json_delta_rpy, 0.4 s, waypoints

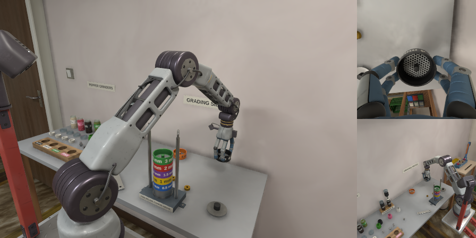R 902 -175 120, 0 0 -100, 99 -11 0, 67, tips 19 -42 147, 18 42 147, -18 41 147, -18 -42 147. Base. Camera 6 -414 599, 83 46 -32, 49 -87 3

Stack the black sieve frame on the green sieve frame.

{"arm": {"position": {"x": -66.4, "y": 61.1, "z": 50.9}, "rotation": {"roll": 0.1, "pitch": 0.1, "yaw": -2.7}, "grip": 0.41, "thumb": {"thumb_x": 0.0, "thumb_y": 12.1, "thumb_z": -1.0}, "index": {"index_x": 0.0, "index_y": -17.0, "index_z": -2.0}, "middle": {"middle_x": 0.0, "middle_y": -17.0, "middle_z": -2.0}, "ring": {"ring_x": 0.0, "ring_y": 18.1, "ring_z": -2.0}}, "base": {"forward": 0.0, "left": 0.2, "turn_left": 0.0}}
